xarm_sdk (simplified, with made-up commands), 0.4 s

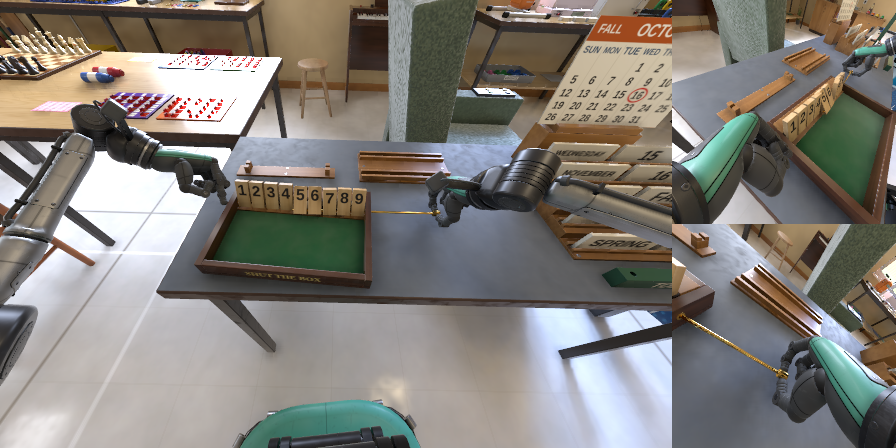R 534 -275 9, 1 0 -100, 99 -13 1, 1, tips 19 34 106, 23 56 108, 6 45 63, -11 43 56, -22 42 51. L 583 201 40, -55 -45 -70, -74 66 15, 0, tips 21 -44 80, 18 -48 125, 6 -43 74, -10 -40 66, -22 -39 60. Base. Head -5 33. Camera 220 -8 387, 63 -7 -77, -8 -100 3
right.set_servo_cartesian([534.0, -274.9, 8.9, 179.5, -0.1, 82.4])
right.set_gripper_position(11)
right.move_thumb(18.9, 34.0, 106.5)
right.move_index(22.7, 55.6, 108.1)
right.move_middle(6.2, 44.9, 62.5)
right.move_ring(-10.5, 42.6, 55.7)
right.move_little(-22.1, 41.6, 50.7)
left.set_servo_cartesian([582.5, 200.6, 40.2, 167.8, -43.9, -123.4])
left.set_gripper_position(0)
left.move_thumb(21.0, -43.9, 80.5)
left.move_index(17.5, -48.4, 124.8)
left.move_middle(6.2, -43.2, 74.2)
left.move_ring(-9.6, -40.3, 66.1)
left.move_little(-22.0, -38.5, 59.8)
base.move(0.0, 0.0, 0.0)
head.move(-4.9, 32.9)

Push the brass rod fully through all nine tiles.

right.set_servo_cartesian([533.3, -271.2, 7.6, 179.5, -0.2, 82.5])
right.set_gripper_position(0)
right.move_thumb(19.3, 45.0, 100.6)
right.move_index(20.7, 44.2, 100.7)
right.move_middle(6.2, 45.0, 62.5)
right.move_ring(-10.8, 42.8, 55.6)
right.move_little(-21.3, 40.8, 51.3)
left.set_servo_cartesian([589.8, 200.7, 29.1, 168.1, -44.5, -126.3])
left.move_thumb(21.4, -44.3, 80.6)
left.move_index(17.4, -48.8, 125.1)
left.move_ring(-9.6, -40.4, 66.0)
left.move_little(-22.0, -38.6, 59.7)
